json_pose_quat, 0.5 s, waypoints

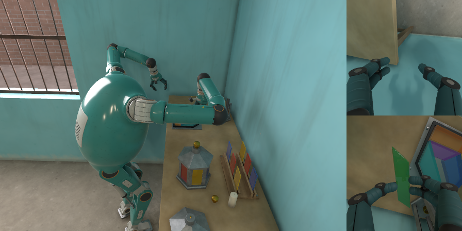R 457 -141 944, 0 -1 -100, 12 99 -1, 20, tips 0 -22 130, 12 16 131, -12 16 131. L 419 345 931, 33 9 -94, -83 51 -25, 60, tips 0 39 145, 12 -38 147, -12 -38 147. Base. Camera -239 -1026 1627, 42 74 -53, 87 -49 2
{"right": {"position": [0.457, -0.141, 0.944], "rotation": [0.001, 0.061, 0.998, -0.003], "gripper": 0.020, "thumb": [0.000, -0.022, 0.130], "index": [0.012, 0.016, 0.131], "middle": [-0.012, 0.016, 0.131]}, "left": {"position": [0.419, 0.345, 0.931], "rotation": [0.171, -0.494, 0.851, -0.045], "gripper": 0.060, "thumb": [0.000, 0.039, 0.145], "index": [0.012, -0.038, 0.147], "middle": [-0.012, -0.038, 0.147]}, "base": [0.000, 0.000, 0.000]}

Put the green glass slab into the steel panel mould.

{"right": {"position": [0.492, -0.017, 0.894], "rotation": [0.003, -0.107, 0.994, 0.000], "gripper": 0.006, "thumb": [0.000, -0.013, 0.125], "index": [0.012, 0.009, 0.128], "middle": [-0.012, 0.009, 0.127]}, "left": {"position": [0.420, 0.345, 0.931], "rotation": [0.171, -0.494, 0.851, -0.046], "gripper": 0.061, "index": [0.012, -0.039, 0.146], "middle": [-0.012, -0.039, 0.146]}}
